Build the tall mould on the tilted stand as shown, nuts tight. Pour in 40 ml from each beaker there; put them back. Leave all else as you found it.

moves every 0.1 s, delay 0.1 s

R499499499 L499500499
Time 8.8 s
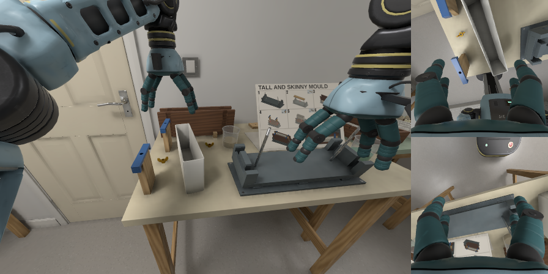C528 R556536302500600500401500515112t519434631i519566631m481566631r481434631e594505240 L471524342500600500599500485112t519566631i519434631m481434631r481566631e438506283 E509528

L499499499
R499496499e500497501 L499496499e501498501
R500493499e500493501 L500493498e501494501
R500488499e500488501 L500488498e500489501
R500484499e500484501 L499484498e500484501
R499479499e500479501 L499479499e501480501
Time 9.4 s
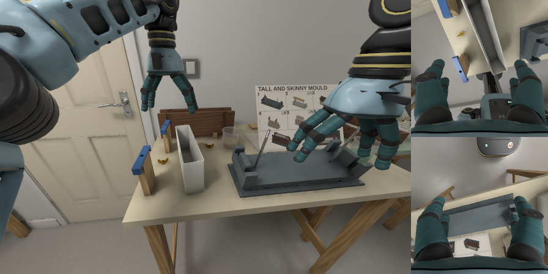C528 R557536302500600500401500515112t519434631i519566631m481566631r481434631e593505240 L471524342500600500599500485112t519566631i519434631m481434631r481566631e438506283 E509528

R499475499e500475501 L499475499e501476501
R499471499e499472501 L500471499e503473501
R500467499e499470501 L500467499e505472502
R500463499e498469502 L499463499e510470499
R500464499e498469502 L499464499e509469499
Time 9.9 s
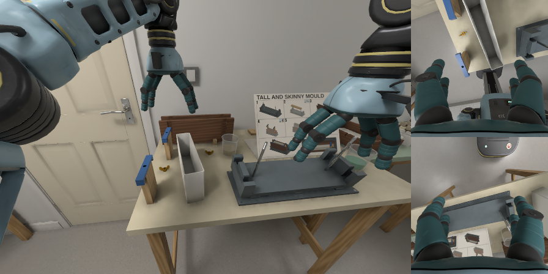C528 R557535302500600500401500515112t519434631i519566631m481566631r481434631e593506240 L471523342500600500599500485112t519566631i519434631m481434631r481566631e438507283 E509528

R499467499e499469501 L499467499e505470500
R499468498e499470501 L500468498e503470500
R499469499e499470501 L500469498e502471501
R499469499e499470501 L499469498e502471501
R500469499e499470501 L499470499e502471501
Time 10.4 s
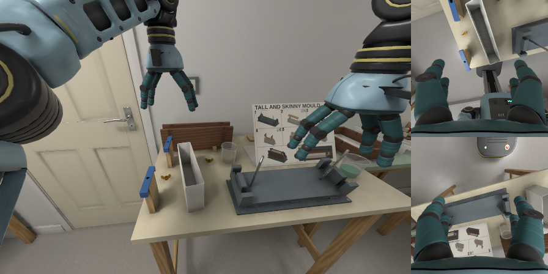C528 R556534302500600500401500515112t519434631i519566631m481566631r481434631e593504240 L471522342500600500599500485112t519566631i519434631m481434631r481566631e440506283 E509528

R500471499e500471501 L499471499e500472502
R500470499e500471501 L499471499e501472501
R499471499e500471501 L499471499e500472502
R499469498e500470501 L499470499e502471501
R499470498e500470501 L499470498e500471502
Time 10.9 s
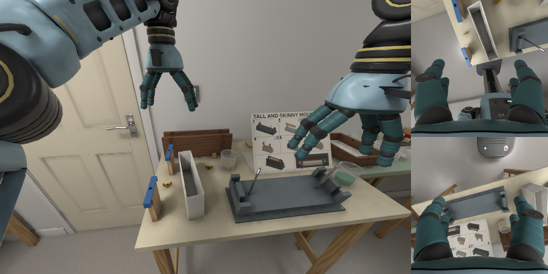C528 R557534302500600500401500515112t519434631i519566631m481566631r481434631e593506240 L471522342500600500599500485112t519566631i519434631m481434631r481566631e440507283 E509528

R499469498e499470501 L499469498e503471500
R500470499e499471501 L499470498e502471501
R499470499e499471502 L500470499e502472501
R500471499e500471501 L500471499e499472503
R499470499e500470501 L500470499e500471502
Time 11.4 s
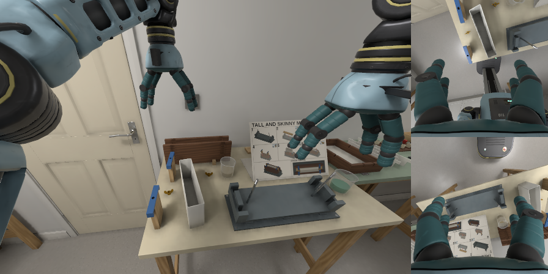C528 R556534302500600500401500515112t519434631i519566631m481566631r481434631e593506240 L471522342500600500599500485112t519566631i519434631m481434631r481566631e441507283 E509528

R499468499e499469501 L499469498e502470501
R499469499e499470501 L499469498e502471501
R499470498e500471501 L499470498e500472501
R500470498e500471501 L499470498e501472501
R500471499e500471501 L499471499e500472502
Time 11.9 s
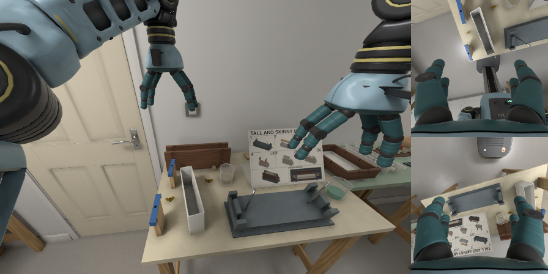C528 R556534302500600500401500515112t519434631i519566631m481566631r481434631e593506240 L471522342500600500599500485112t519566631i519434631m481434631r481566631e440507283 E509528

R500470499e499470501 L499470499e501472501
R499469499e499470502 L499470499e502471501
R499469499e499470502 L499470498e502471501
R499469499e499471502 L499470498e502471501
R499470498e500471501 L499470498e501472501
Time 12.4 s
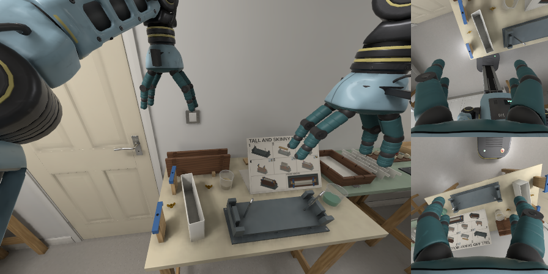C528 R556534302500600500401500515112t519434631i519566631m481566631r481434631e593505240 L471522342500600500599500485112t519566631i519434631m481434631r481566631e440506283 E509528

R499471498e500471501 L499471498e499473502
R499471498e500471501 L499471498e501472502
R499471499e499471501 L499471498e501472502
R499471499e499471501 L500471498e501473502
R500471499e499471501 L500471498e501473502
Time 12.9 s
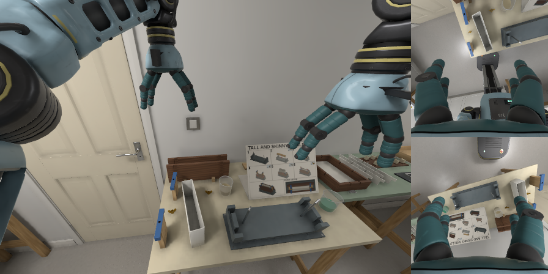C528 R556534302500600500401500515112t519434631i519566631m481566631r481434631e593506240 L471522342500600500599500485112t519566631i519434631m481434631r481566631e440507283 E509528

R500470499e500471501 L499471498e502473502
R499471499e500472502 L499471499e501473502
R499472499e500471501 L499472499e498473503
R499475498e501471501 L499475498e494472503
R499478498e501474500 L499478498e493474502
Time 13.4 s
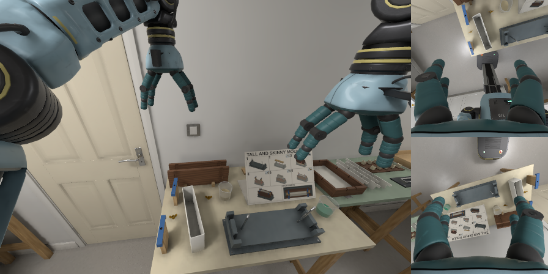C528 R556535302500600500401500515112t519434631i519566631m481566631r481434631e593506240 L471523342500600500599500485112t519566631i519434631m481434631r481566631e440507283 E509528

R499482498e501479501 L499482498e496479501
R499486499e500485501 L499486498e499486501
R500491499 Le501492501
hold
hold
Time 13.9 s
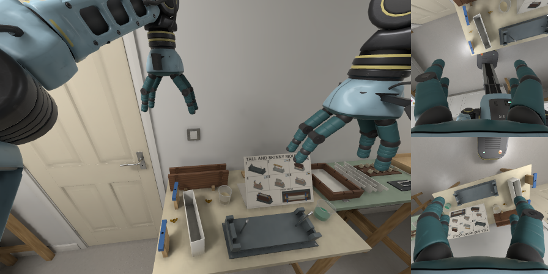C528 R557536302500600500401500515112t519434631i519566631m481566631r481434631e594505239 L471524342500600500599500485112t519566631i519434631m481434631r481566631e438506283 E509528

hold
R499498498
hold
L499499498
hold
E491508
E469531
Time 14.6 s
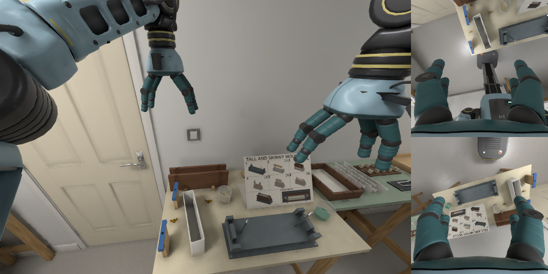C528 R557536302500600500401500515112t519434631i519566631m481566631r481434631e594505239 L471524342500600500599500485112t519566631i519434631m481434631r481566631e438506283 E509528

E440560
E420580
E421579
E443557
hold
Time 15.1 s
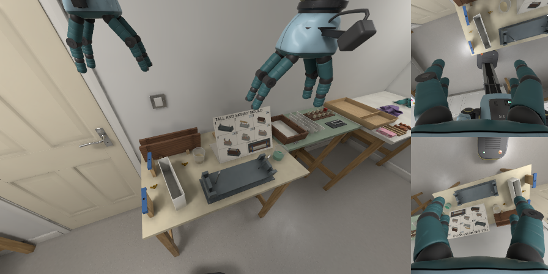C544 R533530319500600500401500488112t519434631i519566631m481566631r481434631e586498268 L440518333500600500599500512112t519566631i519434631m481434631r481566631e424500268 E493544

hold
hold
hold
hold
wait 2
B502497502
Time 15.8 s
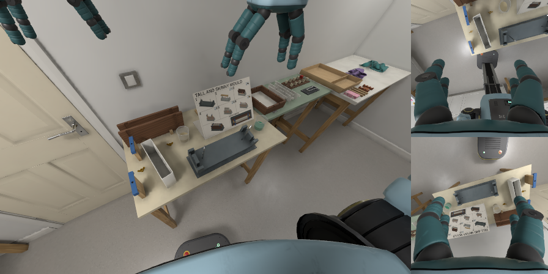C550 R523527324500600500403500477112t519434631i519566631m481566631r481434631e581496279 L430515328500600500597500523112t519566631i519434631m481434631r481566631e420497262 E487550

B506492507
B511485512
B515478518
B519471523
B524465528
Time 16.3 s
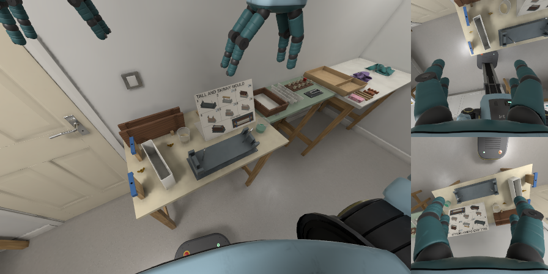C550 R523527324500600500403500477112t519434631i519566631m481566631r481434631e583496283 L430515329500600500597500523112t519566631i519434631m481434631r481566631e423498264 E487550

B528460531
B532455535
B535451539
B538448543
B540445545
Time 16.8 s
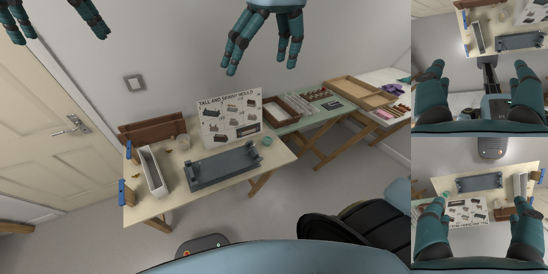C550 R523527324500600500403500477112t519434631i519566631m481566631r481434631e581496280 L429515329500600500597500523112t519566631i519434631m481434631r481566631e421498263 E487550

B542442547
B543441548
B544440549
B544440549
B543441548
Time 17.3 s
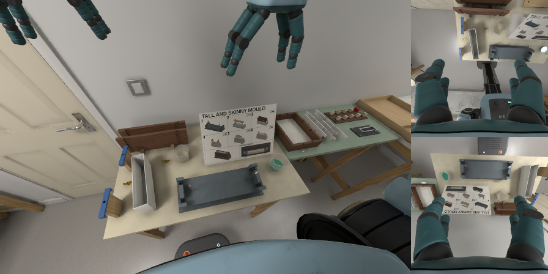C550 R523527324500600500403500477112t519434631i519566631m481566631r481434631e581496279 L429515329500600500597500523112t519566631i519434631m481434631r481566631e420497262 E487550

B542443546
B540445545
B538448543
B535451540
B532455536
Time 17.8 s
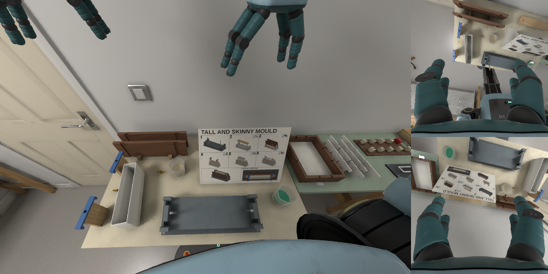C550 R523527324500600500403499477112t519434631i519566631m481566631r481434631e580496279 L429515328500600500597500523112t519566631i519434631m481434631r481566631e420497261 E487550

B528460532
B524466527
B520472522
B515478518
B510484513
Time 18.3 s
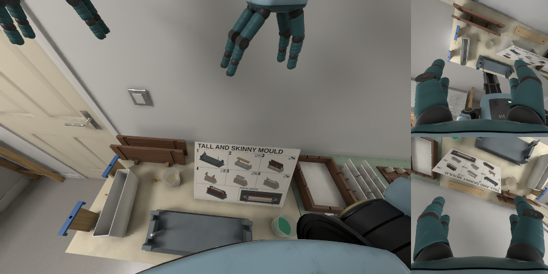C551 R523527323499600500403499477112t519434631i519566631m481566631r481434631e580496278 L429515328500600500597500523112t519566631i519434631m481434631r481566631e419497260 E487550

B506491507
hold
hold
hold
R499500499
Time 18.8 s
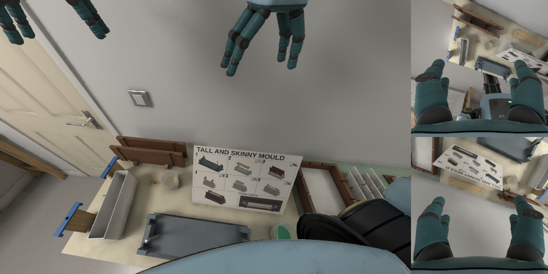C550 R523527323500600500403500477112t519434631i519566631m481566631r481434631e581496279 L429515328500600500597500523112t519566631i519434631m481434631r481566631e420497261 E487550

hold
hold
hold
hold
hold
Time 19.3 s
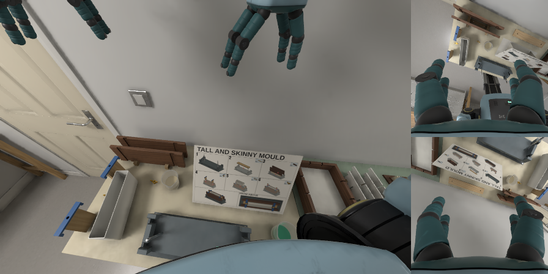C550 R523527324500600500403500477112t519434631i519566631m481566631r481434631e581496279 L430515328500600500597500523112t519566631i519434631m481434631r481566631e420497261 E487550

R505499503501491500500t500504500i500496500m500496500r500504500e503508510
R512500511501480499500t500512500i500488500m500488500r500512500e506513515
R521500519501469499500e508517517
R527500524501461498500t500511500i500489500m500489500r500511500e509516515
R529500527502456498500t500511499i500490499m500490499r500510499e509515513
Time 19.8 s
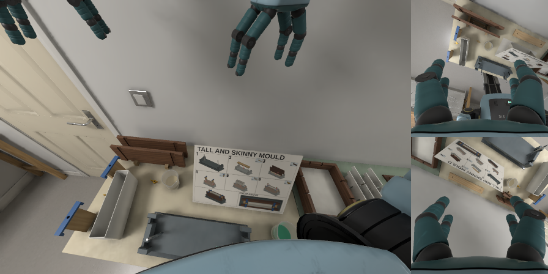C550 R527527328500600501410500457094t519445631i519555632m481555632r481445632e584500283 L430515328500600500597500523112t519566631i519434631m481434631r481566631e421497262 E487550

R530500527502454498500t500511500i500489500m500489500r500511500e508513511
R530500526502453498500t500503500i500495500m500495500r500505500e506511508
R530500526503453498500t500511500i500482500m500482500r500518500e506511507
R530504527503453498500t500503500i500497500m500497500r500503500e507513508
R529512527503455498500t500512499i500484499m500484499r500516499e509515509
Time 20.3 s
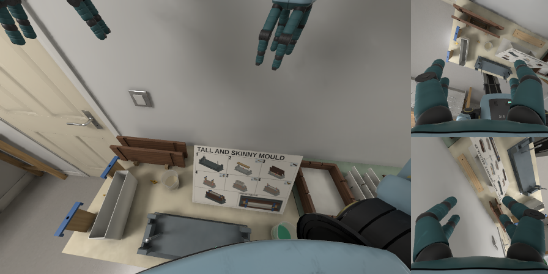C550 R539527338501600503451503413066t519458631i519541632m481541632r481459632e587505287 L430515328500600500597500523112t519566631i519434631m481434631r481566631e420497262 E487550

R523532523502465498500t500497500i500504500m500504500r500496500e515520508
R516553516502477498500e520525506
R508570510501488499500i500508500m500508500r500492500e523529504
R504579505e523533505
R501581503
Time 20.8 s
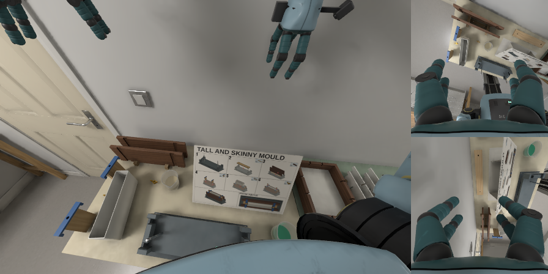C550 R546541346501600506486506401067t519458631i519541632m481541632r481459632e592512288 L430515328500600500597500523112t519566631i519434631m481434631r481566631e420497261 E487550

R500582503
R499583503
R499583503
R500584502
R500583502
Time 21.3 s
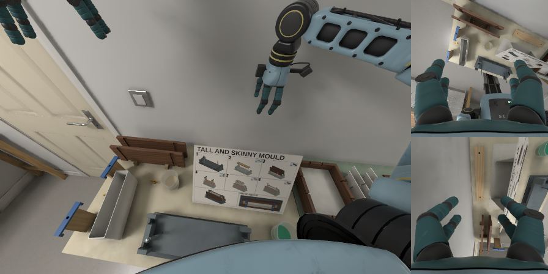C550 R546573348501600505488506401070t519457631i519543631m481543631r481457631e599525291 L430515328500600500597500523112t519566631i519434631m481434631r481566631e420497261 E487550

R500583502
R500583503
R500584503e496529513
R500584503
R500584503e491533515
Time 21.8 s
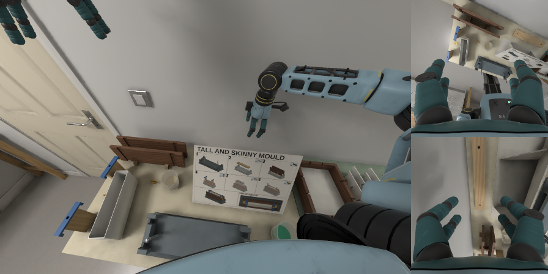C550 R547606350501600505488505401070t519457631i519543631m481543631r481457631e600536295 L430515328500600500597500523112t519566631i519434631m481434631r481566631e420497261 E487550

R500583503e488534516
R500581503
R500577503
R500566502
R500552501
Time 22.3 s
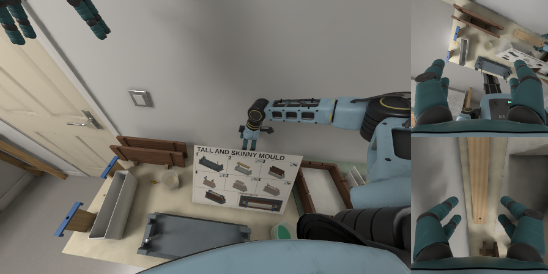C550 R547638352501600505488505401070t519457631i519543631m481543631r481457631e595548301 L430515328500600500597500523112t519566631i519434631m481434631r481566631e420497261 E487550

R500533501
hold
hold
hold
hold
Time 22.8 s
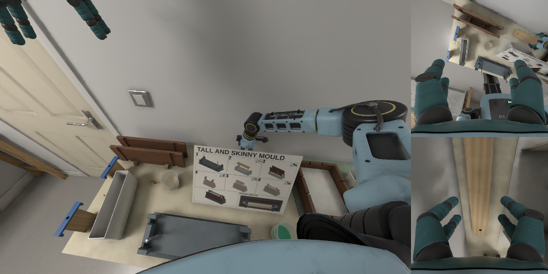C550 R547652353501600506488506401070t519457631i519543631m481543631r481457631e591554303 L430515328500600500597500523112t519566631i519434631m481434631r481566631e420497261 E487550

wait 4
R499498498
hold
hold
hold
R500509499
